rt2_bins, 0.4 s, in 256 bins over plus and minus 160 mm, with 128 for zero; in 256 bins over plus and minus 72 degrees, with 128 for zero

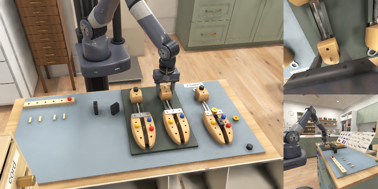R 490 238 43, 0 0 -100, -16 -99 0, 55. Base. Camera 1285 -153 766, -72 25 -64, 32 95 1

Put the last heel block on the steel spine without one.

0 128 128 128 128 128 128 102 128 128 128
